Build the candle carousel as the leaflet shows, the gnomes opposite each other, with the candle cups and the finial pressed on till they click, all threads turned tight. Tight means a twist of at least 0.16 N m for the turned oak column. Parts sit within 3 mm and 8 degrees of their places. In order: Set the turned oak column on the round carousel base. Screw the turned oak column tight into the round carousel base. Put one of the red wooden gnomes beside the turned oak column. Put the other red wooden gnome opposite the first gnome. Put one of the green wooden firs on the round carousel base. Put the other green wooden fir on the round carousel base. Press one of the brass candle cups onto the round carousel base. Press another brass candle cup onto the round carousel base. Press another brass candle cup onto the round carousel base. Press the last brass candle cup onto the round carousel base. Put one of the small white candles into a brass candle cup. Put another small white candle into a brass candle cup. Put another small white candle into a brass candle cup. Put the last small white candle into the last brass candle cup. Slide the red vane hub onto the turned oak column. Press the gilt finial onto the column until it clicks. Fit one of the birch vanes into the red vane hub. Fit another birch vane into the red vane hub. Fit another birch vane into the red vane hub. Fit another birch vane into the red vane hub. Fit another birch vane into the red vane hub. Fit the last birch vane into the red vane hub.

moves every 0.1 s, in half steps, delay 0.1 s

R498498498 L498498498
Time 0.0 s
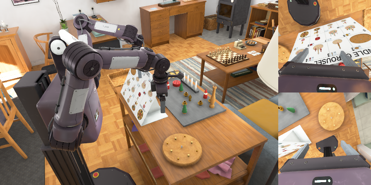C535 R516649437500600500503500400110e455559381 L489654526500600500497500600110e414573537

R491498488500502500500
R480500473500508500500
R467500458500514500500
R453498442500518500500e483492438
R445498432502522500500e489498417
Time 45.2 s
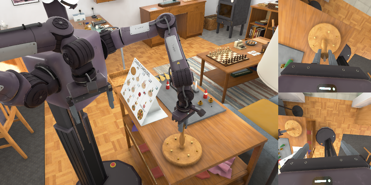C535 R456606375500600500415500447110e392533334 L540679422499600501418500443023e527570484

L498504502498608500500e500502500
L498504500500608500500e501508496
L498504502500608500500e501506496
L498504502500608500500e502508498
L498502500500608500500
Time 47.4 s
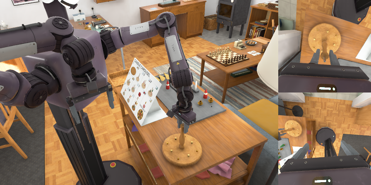C535 R456606375500600500415500447110e392533334 L540679422500600500437500577032e527569484

L498498500500394500500
L498500502500394500500
L498500502500394500500
L498498500500394500500
L498498500502394500500e502520502
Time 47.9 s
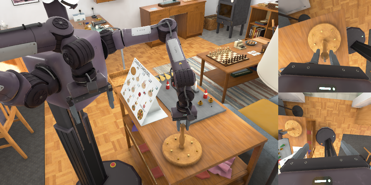C535 R457606375500600500415500447110e392533334 L540679422499600500401499485032e528577488

L498500502502392500500
L498500500500392498500
L498500500500394498500
Re504500501 L498498502500394500500e499500496
L498498502500394500500
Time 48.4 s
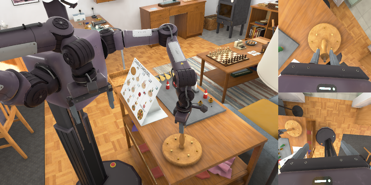C535 R457606375500600500415500447110e392532334 L540679422500600500463500407032e528584490

L498496498500394500500e502500498
L496500501500392500500e499498496
L498498500500392500500e499502496
L498498502500394500500e500502498
L498498502500394500500e500504498
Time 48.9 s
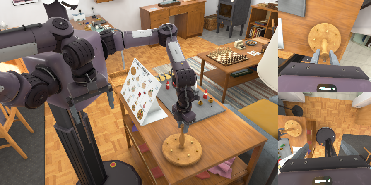C535 R457606375500600500415500447110e392533334 L540679422500600500561500420032e528583490

Re506496499 L498500502500392500500e501498494
L498500500500392500500
Re504502501 L498498500500394500500e501500494
Re504500501 L498498502500394500500e501496494
L498498500500394500500e501502496
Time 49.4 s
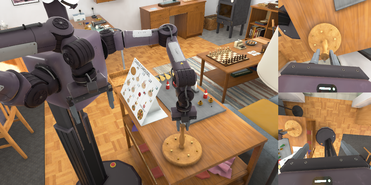C535 R457606375500600500415500447110e392533334 L540679422500600500599500512032e528583490

L498500502500392500500e499502496
L498500502500392500500
L498500500500400500500e502514498
L498498500500440500500
L498496500500482500500
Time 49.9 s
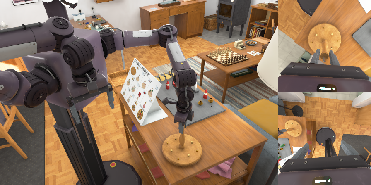C535 R457606375500600500415500447110e392533334 L540680422500600500543500590032e528585490

hold
L498500502500500500482
hold
hold
hold
hold
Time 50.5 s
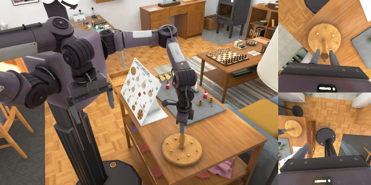C535 R457606375500600500415500447110e392533334 L540679422500600500535500594032e528585490

hold
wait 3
L498500502
L498504502500508500500
L498504502500546500500
L498504502500586500500
